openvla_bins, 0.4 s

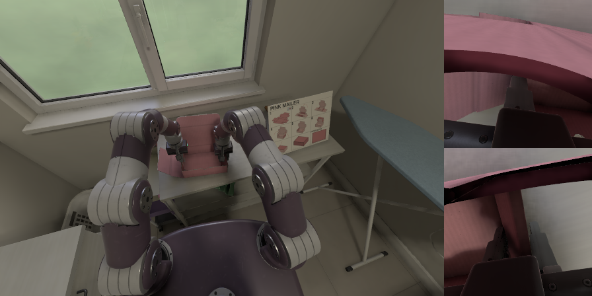R 9 56 884, 4 58 81, 99 -15 6, 32. L -216 57 832, -1 62 79, 99 -11 10, 0. Base. Camera 758, 0 -62 -78

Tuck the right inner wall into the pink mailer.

132 128 129 129 130 127 44 128 128 128 128 128 128 0 128 128 128
